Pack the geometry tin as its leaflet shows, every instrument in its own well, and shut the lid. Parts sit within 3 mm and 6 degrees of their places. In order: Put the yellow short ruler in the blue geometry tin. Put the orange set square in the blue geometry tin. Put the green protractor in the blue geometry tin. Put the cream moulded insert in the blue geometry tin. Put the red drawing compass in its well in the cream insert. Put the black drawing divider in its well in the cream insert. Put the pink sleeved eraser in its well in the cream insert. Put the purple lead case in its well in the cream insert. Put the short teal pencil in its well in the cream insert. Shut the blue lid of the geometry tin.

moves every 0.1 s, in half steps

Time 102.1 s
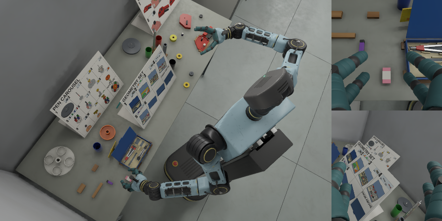C570 R574790456405508469468459586112t519434631i519566631m481566631r481434631e686764431 L486864284438570535549500587053t519535631i519465631m481465631r481535631e592802274

L494522500t500488500i500512500m500512500r500488500
L488546505t500494499i500510499m500510499r500490499
L484568506498498499500t500497500i500503500m500504500r500496500
L486576506t500496500i500505500m500505500r500496500
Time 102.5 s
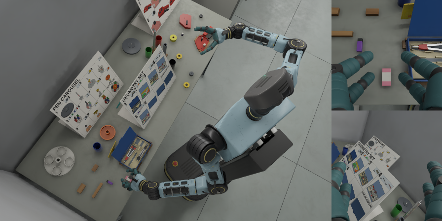C570 R574790456405508469468459586112t519434631i519566631m481566631r481434631e686764431 L484868284438570535549500587038t519528631i519473631m481473631r481527631e589804275

L491566502t500489498i500514497m500515496r500485496
L498552501t500496500i500504500m500504500r500497500
L500536500t500493498i500510497m500511497r500489497
L502524499t500502501i500496501m500495501r500505501
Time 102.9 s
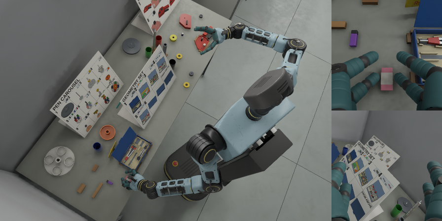C570 R574790456405508469468459586112t519434631i519566631m481566631r481434631e686764431 L483880285438571534548500588023t519521630i519481630m481482630r481519630e585806276

L501514496m500495501
Lr500506502
Li500497501
hold
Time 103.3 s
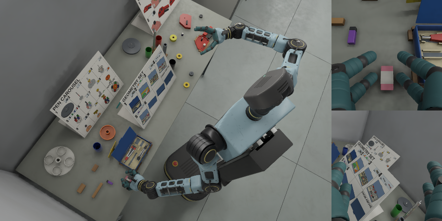C570 R574790456405508469468459586112t519434631i519566631m481566631r481434631e686764431 L483882285438571534548500588029t519523631i519477631m481477631r481523631e584807276

hold
Lt500495500i500504500m500504500r500495500
hold
Lt500495500i500505500m500504500r500494500
Lt500495500i500504500m500504500r500495500
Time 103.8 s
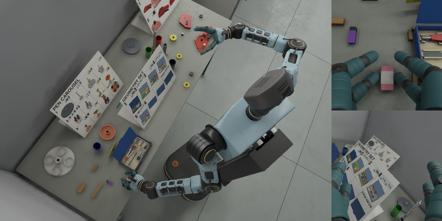C570 R574790456405508469468459586112t519434631i519566631m481566631r481434631e686764431 L483881285438571534548500588021t519518631i519481631m481481631r481519631e584807276

Lt500495500i500504500m500504500r500495500
Lt500495500i500504500m500504500r500495500
Lt500495500i500504500m500499500r500499499
Lt500495500i500504500r500500499
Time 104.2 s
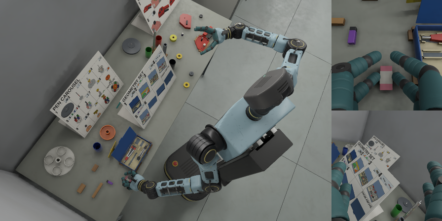C570 R574790456405508469468459586112t519434631i519566631m481566631r481434631e686764431 L483881285438571534548500588010t519512631i519485631m481482631r481516632e584807276

Lt500495500i500504500
Lt500495500i500504500
Lt500496500i500504500
Li500504500
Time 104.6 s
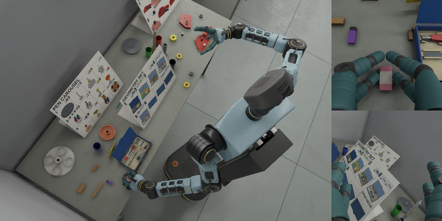C570 R574790456405508469468459586112t519434631i519566631m481566631r481434631e686764431 L483881285438571534548500588000t519506631i519490631m481481631r481516631e584807276

Li500504500
Li500505500
Lt500498499i500502499m500502499r500498499
Lt500495498i500507497m500507498r500493498
Lt500492496i500511494m500512496r500489496
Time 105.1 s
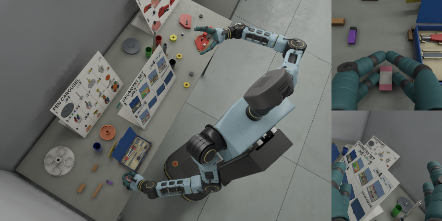C570 R574790456405508469468459586112t519434631i519566631m481566631r481434631e686764431 L483881285438571534548500588000t519505631i519492631m481482630r481515630e584807276

Lt500492496r500489496
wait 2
L501488498
L502474501500502500500
L504446509499510502500
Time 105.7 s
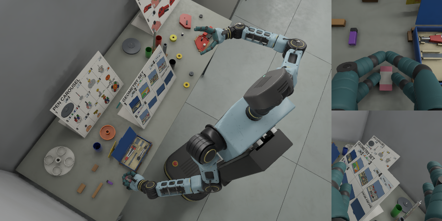C570 R574790456405508469468459586112t519434631i519566631m481566631r481434631e686764431 L483880285438571534548500588000t519504631i519493631m481483630r481515630e584806276

L506426524497524503500e521484483
L512420549494548507500e511480466
L517430573489572509500e496480453
L522442593488588515500
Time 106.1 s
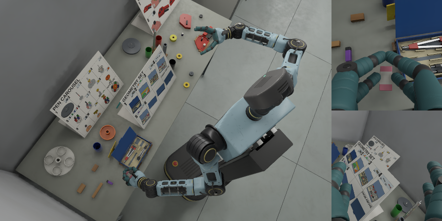C570 R574790456405508469468459586112t519434631i519566631m481566631r481434631e686764431 L485868292444571544566505575000t519504631i519492631m481483630r481515630e587804272

L527452605489596518500
L531462614493598519500
L536472620495598519500
L538488620497598518500
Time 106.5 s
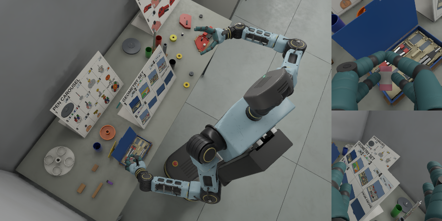C570 R574790456405508469468459586112t519434631i519566631m481566631r481434631e686764431 L490861311466570563594517530000t519504631i519492631m481483630r481515630e580802264

L538504618499598520500
L536522611503596519500
L534530603505592520500
L529532585504578516500
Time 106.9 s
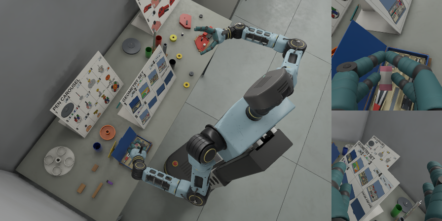C570 R574790456405508469468459586112t519434631i519566631m481566631r481434631e686764431 L496863330496568574593529479000t519504631i519492631m481483630r481515630e566804263

L522526562503562511500
L515516535502538507500
L508508515
hold
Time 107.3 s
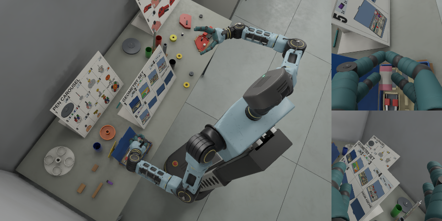C570 R574790456405508469468459586112t519434631i519566631m481566631r481434631e686764431 L499867339513567573583534455000t519504631i519492631m481483630r481515630e557806265

L502500501
hold
hold
hold
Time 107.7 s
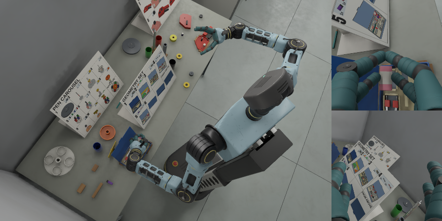C570 R574790456405508469468459586112t519434631i519566631m481566631r481434631e686764431 L499867339513567573582534454000t519504631i519492631m481483630r481515630e557806265

hold
L498520499
L498540501502502501500
L498552501
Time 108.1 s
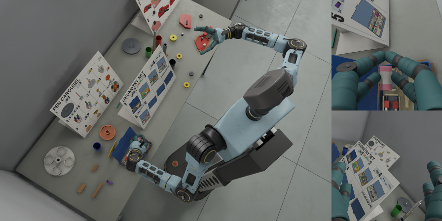C570 R574790456405508469468459586112t519434631i519566631m481566631r481434631e686764431 L499870339513567573582534454000t519504631i519492631m481483630r481515630e556807267

L498548501
L500538500
L501526498
hold
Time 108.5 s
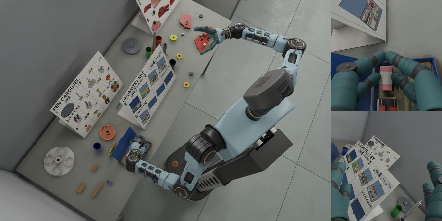C570 R574790456405508469468459586112t519434631i519566631m481566631r481434631e686764431 L499877340514566574582534454000t519504631i519492631m481483630r481515630e554808270

hold
hold
L501500498
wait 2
Lt500495497i500508496m500509497r500491497
Lt500503500i500500499m500504499r500497499
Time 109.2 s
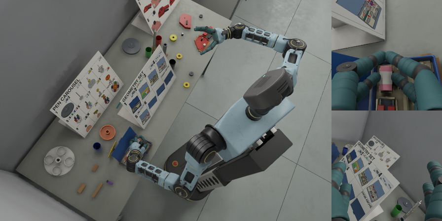C570 R574790456405508469468459586112t519434631i519566631m481566631r481434631e686764431 L499877339514566574582534454000t519504630i519492631m481483630r481515630e554809270

Lt500513500i500491500m500499500r500503500
Lt500515501i500488501m500497501r500505501
Li500490501
hold
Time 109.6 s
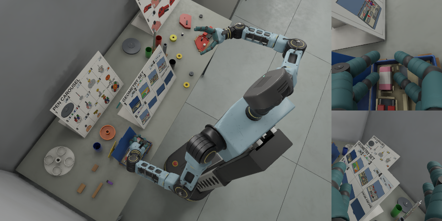C570 R574790456405508469468459586112t519434631i519566631m481566631r481434631e686764431 L499877339514566574582534454021t519519631i519482631m481481631r481519631e554808270

Lr500501500
hold
L501496498
L501486498
L503470497
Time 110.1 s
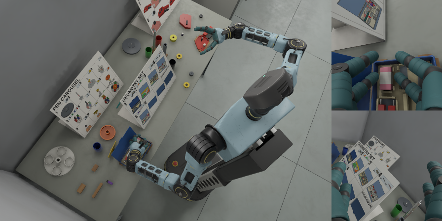C570 R574790456405508469468459586112t519434631i519566631m481566631r481434631e686764431 L499876339514566574582534454023t519520631i519481631m481480631r481520631e554808270

L505452495
L510442492
L510444492
L510458494
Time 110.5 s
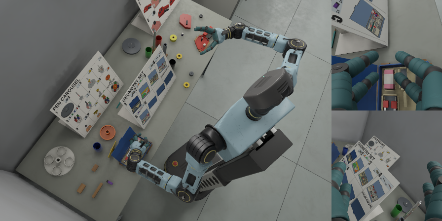C570 R574790456405508469468459586112t519434631i519566631m481566631r481434631e686764431 L500868338513567573582534454023t519520631i519481631m481480631r481520631e557806266

L505474497
L502488499
hold
L502500499500500500500
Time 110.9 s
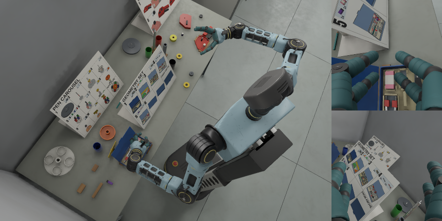C570 R574790456405508469468459586112t519434631i519566631m481566631r481434631e686764431 L500865338514566574582534454023t519520631i519481631m481480631r481520631e558806264

hold
hold
L491498473504486495500t500505500i500494500m500495500r500505500
L480496445507472489500t500512500i500488500m500488500r500512500
L466496412513454483500
